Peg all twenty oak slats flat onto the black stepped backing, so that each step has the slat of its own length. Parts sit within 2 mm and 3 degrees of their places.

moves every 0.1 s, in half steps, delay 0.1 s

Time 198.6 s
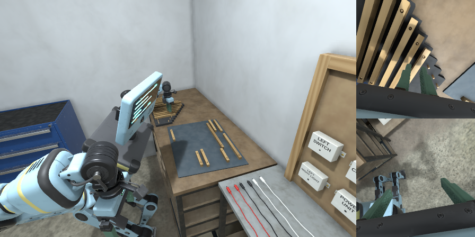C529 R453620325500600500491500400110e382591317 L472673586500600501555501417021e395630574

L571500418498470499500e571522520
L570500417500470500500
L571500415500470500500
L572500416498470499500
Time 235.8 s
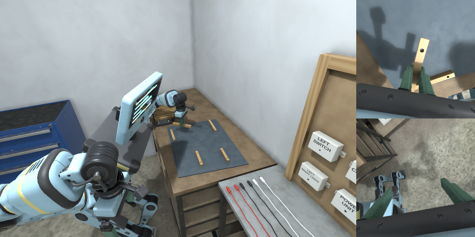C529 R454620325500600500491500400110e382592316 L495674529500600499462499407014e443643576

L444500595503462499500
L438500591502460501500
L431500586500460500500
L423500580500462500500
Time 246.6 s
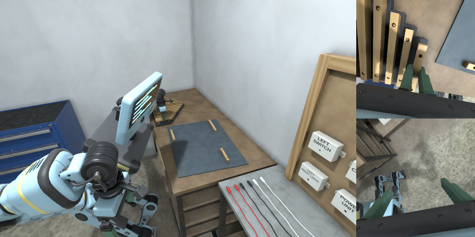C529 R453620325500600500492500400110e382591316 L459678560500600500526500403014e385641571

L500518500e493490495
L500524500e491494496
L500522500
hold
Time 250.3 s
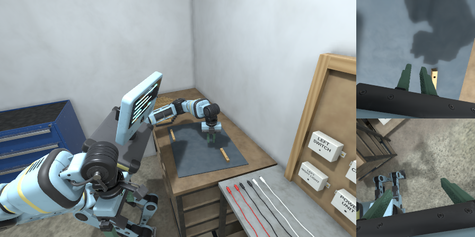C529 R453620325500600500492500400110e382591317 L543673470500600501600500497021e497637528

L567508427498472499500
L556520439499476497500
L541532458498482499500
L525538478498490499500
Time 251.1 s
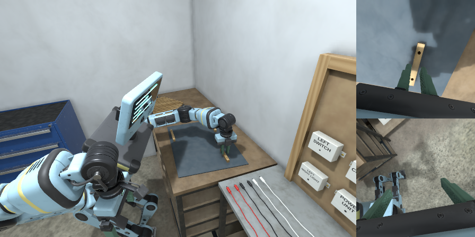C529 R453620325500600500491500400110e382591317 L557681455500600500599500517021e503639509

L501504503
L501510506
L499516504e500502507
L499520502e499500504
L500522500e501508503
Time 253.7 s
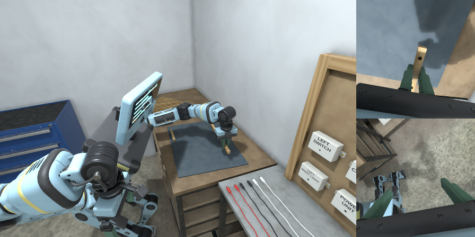C529 R453620325500600500492500400110e382591317 L557671456500600500599500517014e502634508

L499500502 B494515500
B492520500
B490525500
B489529500
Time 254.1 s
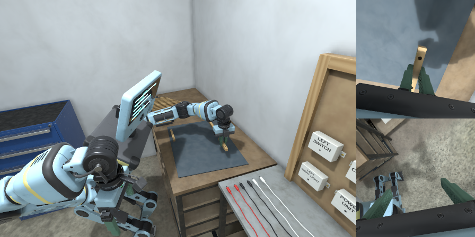C529 R451620332500600500492500400110e380591322 L554671463500600500599500517014e501634514

B488532500
B486534500
B486535500
B486536500
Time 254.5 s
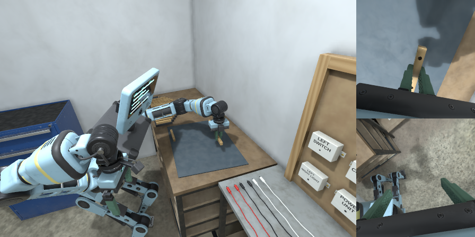C529 R446620349500600500492500400110e374591340 L549671480500600500599500517014e495634532

B486535500
B487533500
B489530500
B490526500
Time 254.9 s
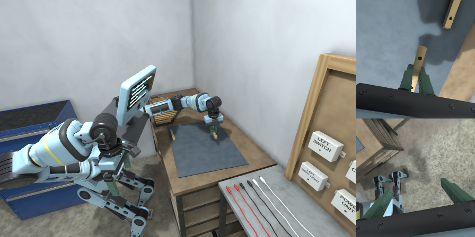C529 R442620364500600500492500400110e370591355 L545671495500600500599500517014e491634547

B491521500
B493516500
B496511500
hold
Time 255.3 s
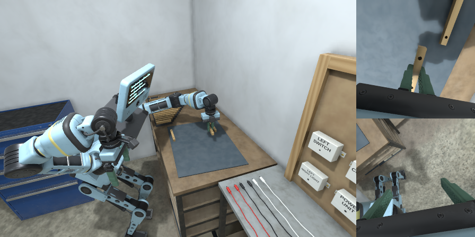C529 R439620371500600500491500400110e368591362 L542671502500600500599500517014e489634553

hold
hold
hold
hold
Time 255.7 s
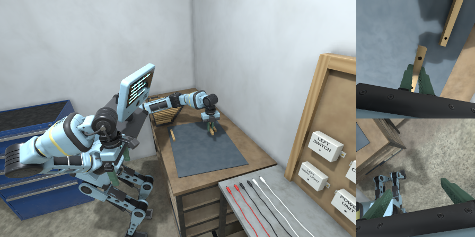C529 R440620371500600500492500400110e368591363 L543671502500600500599500517014e488634554

hold
hold
hold
L485510526500506500500
L468518553500512500500
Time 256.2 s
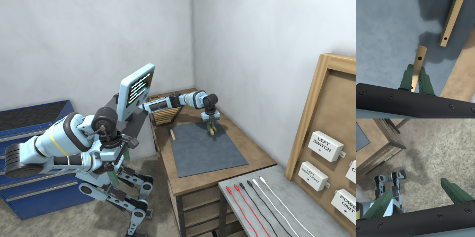C529 R439620372500600500492500400110e368591363 L542671502500600500599500517014e488634554

L454514577500516500500
L445504591500518500500e468510607
Re500500500 L440498597499520502500e454490609
L439498599501522503500e447486605
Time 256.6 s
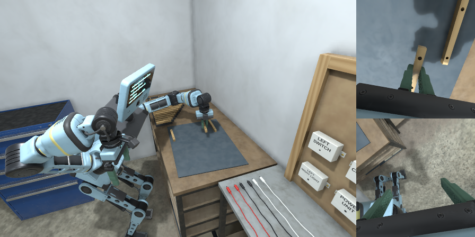C529 R440620372500600500491500400110e368592363 L533674517501600500600499506014e484637574

L440498597501522503500
L439504599501522503500
L442500598500522500500
L441500600500522500500
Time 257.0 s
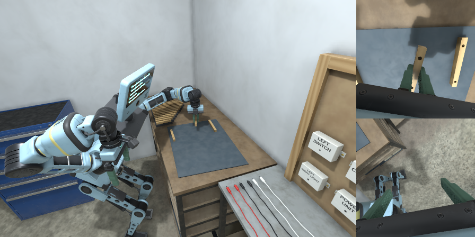C529 R439620372500600500492500400110e368591363 L520674538500600500599499490014e471637595

L439500599502522501500
L440500597501522503500
L440500597501520503500
L439500599502520501500
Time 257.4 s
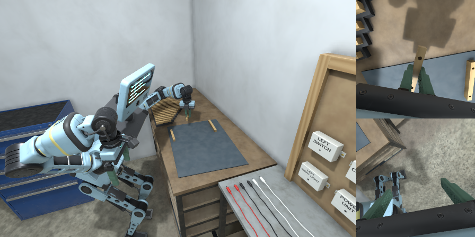C529 R439620372500600500492500400110e368591363 L507674560501600500596499473014e454641611

L440500597500522500500
L442500598500522500500
L443500597502520501500
L441500596502520501500
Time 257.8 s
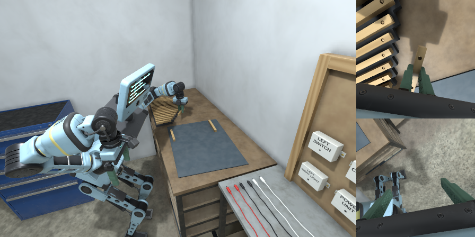C529 R439620372500600500492500400110e368591363 L492674583501600500590499456014e428644623

L440500597502522501500
L440498597500522500500
L440500597500522500500e417514508
L443500597502520501500
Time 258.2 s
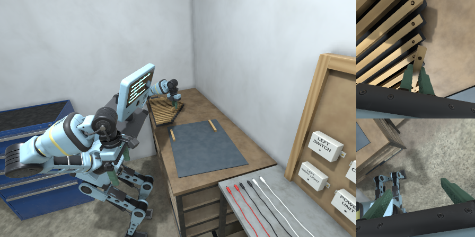C529 R439620372500600500492500400110e368591363 L479674604501600500582499443014e408647626

L443502597502520501500e425504497
L441502596499522502500e427486493
L440500597500522500500e425472489
L440500597500522500500e434460486
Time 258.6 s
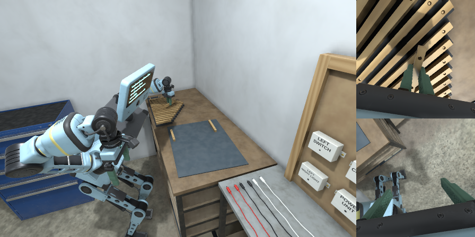C529 R439620372500600500492500400110e368591363 L468674623500600499573499432014e396647625

L441500596502522501500e439450482
L443500597502522501500e452448481
L442498598501522498500e463462484
L440498597501522498500e478478490
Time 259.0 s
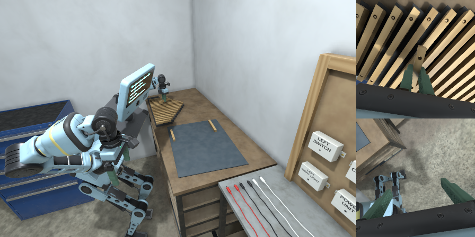C529 R439620372500600500492500400110e368591363 L454674644500600499561500421014e383637622

L440500597501522498500e491492496
L443502597502522501500e500502500
L443502597502520501500
L442502598502520501500
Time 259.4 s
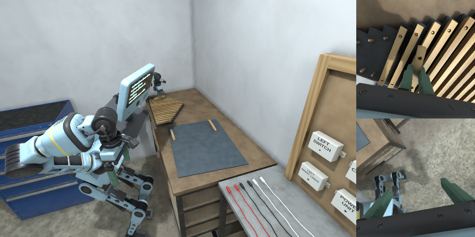C529 R439620372500600500492500400110e368591363 L441673665500600499547499412014e380634621

L442502598500522500500
L444502595500522500500
L453508582503518499500
L466514564503514499500
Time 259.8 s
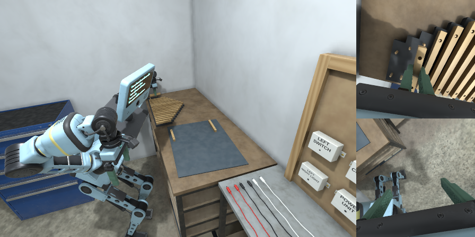C529 R439620372500600500492500400110e368591363 L426674688501600499532499405014e390635623

L477518540502510501500
L489520519
L498514506
L502506501
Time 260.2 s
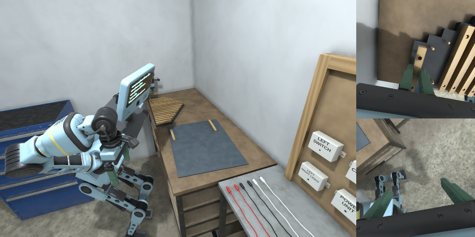C529 R440620372500600500492500400110e368591363 L422677696500600500526500403014e395636624

hold
hold
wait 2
L501500498
hold
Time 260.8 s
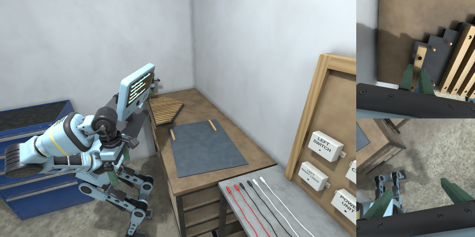C529 R439620372500600500492500400110e368591363 L422677696500600500526500403014e395636625

hold
hold
L497508498
L495516497
L494518498
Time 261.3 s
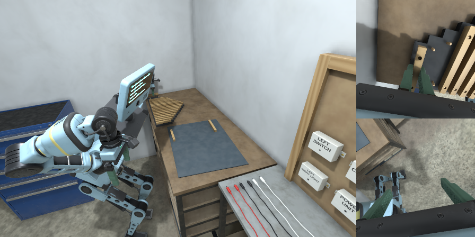C529 R440620372500600500491500400110e368591363 L422678695500600500526500403014e395636624

L498518499
L500522500
L501526498
L501518498
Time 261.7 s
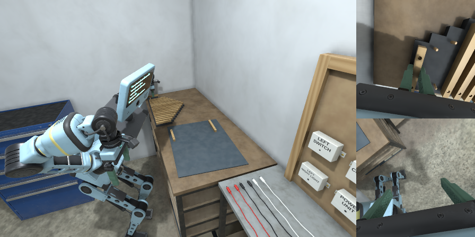C529 R439620372500600500492500400110e368591363 L421682695500600500526500404014e392638624

hold
hold
L501508498497502501510
L501508498497502501507
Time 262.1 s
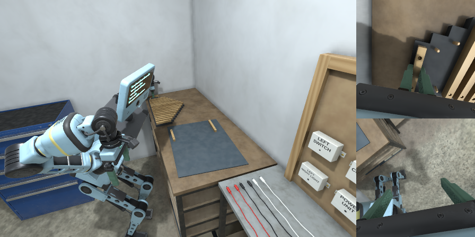C529 R439620372500600500492500400110e368591363 L421684695500600501526501404014e392638624

L499508504500500500500
hold
L501502503
L502478501
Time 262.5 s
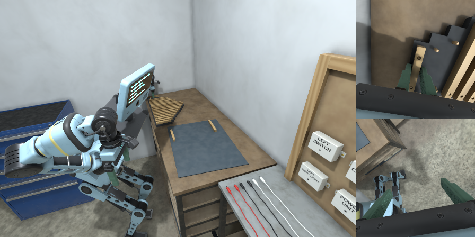C529 R439620371500600500492500400110e368591363 L421684695500600500526500403021e392638624

L504450501
L514446483500496500500
L529464462500490500500
L546482440500484500500
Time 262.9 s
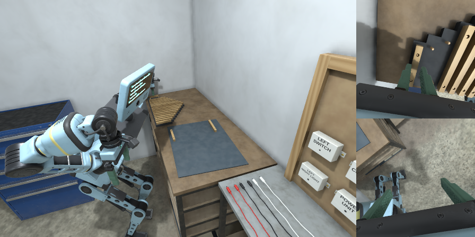C529 R439620372500600500492500400110e368591363 L423676694500600500527500404021e393635624

L561494423500480500500
L567500413500478500500
L567500413498476499500
L569500414498476499500
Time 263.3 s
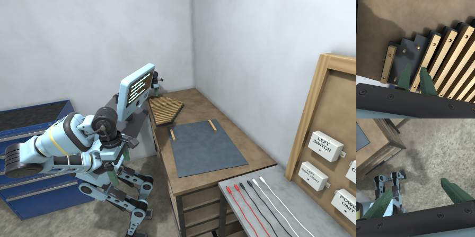C529 R439620372500600500492500400110e368591363 L437674676500600501542501409021e384634622

L571500415498478499500
L571500415497478501500
L569500414497476501500e526508508
L569500414500476500500e526512508
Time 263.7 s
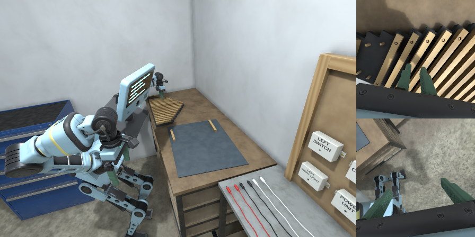C529 R439620372500600500492500400110e368591363 L450674660500600500555500417021e385634622

L569500414500478500500
L571500415498478499500
L571500415498478499500
L568500416498478499500
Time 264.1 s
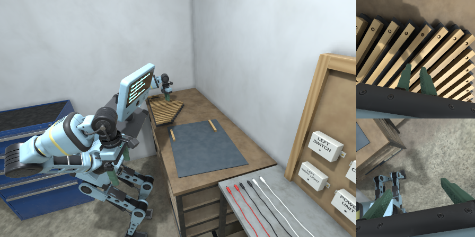C529 R439620372500600500492500400110e368591363 L467674640500600500570500429021e395637625

L568500416500476500500
L570500417500476500500
L570500417498478499500
L568500416498478499500
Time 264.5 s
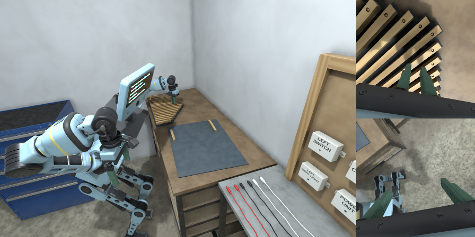C529 R439620372500600500492500400110e368591363 L483674621500600500582500442021e411642626

L568500416500476500500
L570500417500476500500
L570500417500478500500
L568500416500478500500e599524466
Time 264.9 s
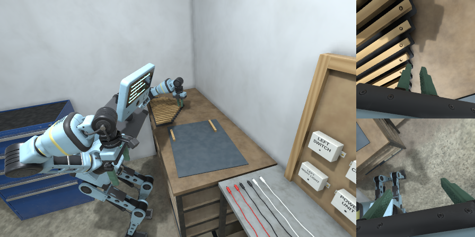C529 R439620372500600500492500400110e368591363 L496674605500600500589500455021e427648624

L569500414500478500500e592508462
L571498415498478499500e584500459
L570498417498478499500e581498454
L568500416500478500500e576486450
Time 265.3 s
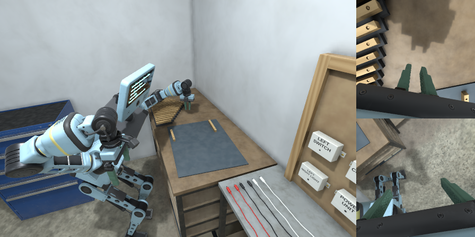C529 R440620372500600500491500400110e368591363 L513673585500600500596500473021e452651613

L569500414501478498500e571474447
L569500414501478498500e566464443
L569500414498476499500e561456440
L568500416498476499500e557456435
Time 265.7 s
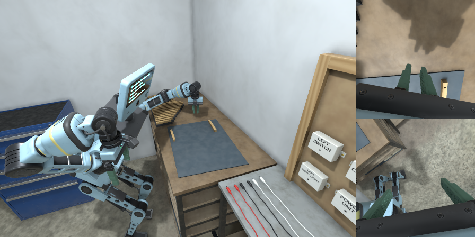C529 R439620372500600500492500400110e368591363 L526674569500600500599500487021e464646604

L570500417499478497500e559466424
L570500417501478498500
L567502417500478500500
L557512428498482499500
